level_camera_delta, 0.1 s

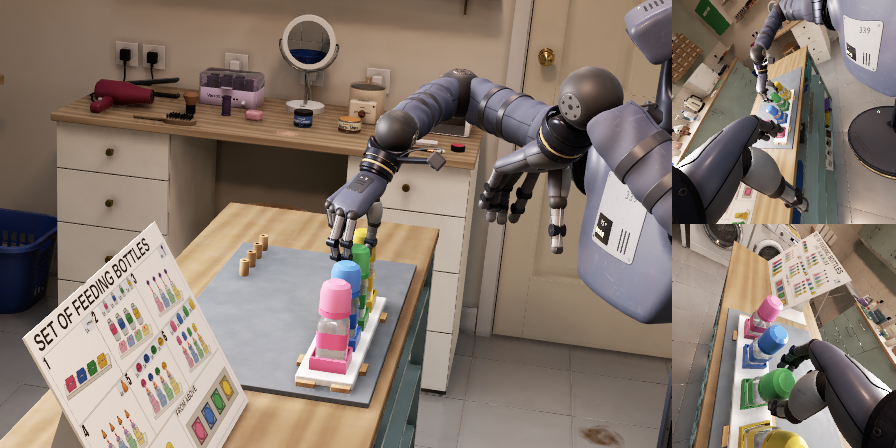R 78 636 1756, 0 100 0, -65 0 -76, 44, tips 15 15 124, 25 74 125, 6 74 126, -10 43 56, -22 42 51. L 285 442 1362, 0 100 0, 36 0 -93, 96, tips 15 12 123, 21 -106 124, 4 -106 125, -13 -107 122, -28 -104 102. Camera 784, 2 32 95, 100 -7 0

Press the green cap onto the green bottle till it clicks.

R500494500500500500502t500499500i500501500m500501500r500500500l500500500 L500500500
